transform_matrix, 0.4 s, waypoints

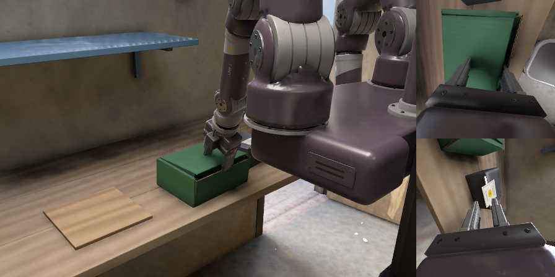R 401 -229 100, 87 17 -46, 46 5 89, 28. L 431 0 95, 42 -18 -89, -91 -5 -42, 65. Base. Camera -309 658 538, 71 -60 -36, -64 -76 0
right matrix: -0.173 0.460 0.871 0.401 0.984 0.053 0.168 -0.229 0.031 0.886 -0.462 0.100; gripper: 0.028
left matrix: -0.030 -0.908 0.417 0.431 -0.983 -0.049 -0.176 0.000 0.180 -0.415 -0.892 0.095; gripper: 0.065
base: 0.000 0.000 0.000

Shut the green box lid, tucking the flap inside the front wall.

right matrix: -0.166 0.464 0.870 0.401 0.986 0.076 0.147 -0.232 0.002 0.883 -0.470 0.096
left matrix: -0.037 -0.914 0.403 0.425 -0.985 -0.034 -0.167 0.002 0.167 -0.404 -0.900 0.080; gripper: 0.068
